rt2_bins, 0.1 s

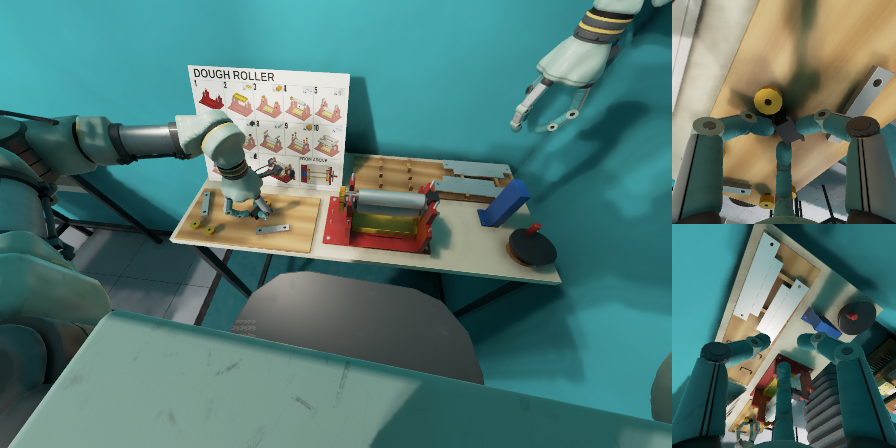R 623 -318 231, 0 0 -100, -100 -6 0, 36, tips 0 -26 147, 22 13 146, -23 13 147. L 429 300 16, 0 0 -100, -37 -93 0, 26, tips 0 23 132, 17 -10 132, -17 -10 132. Base. Camera 97 13 511, 56 10 -83, 18 -98 0

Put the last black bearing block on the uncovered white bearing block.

0 128 128 128 128 128 128 189 128 128 128 128 128 128 128 128 128 128 125 137 128 128 130 214 128 128 128 128 128 128 128 128 128 128 128 128
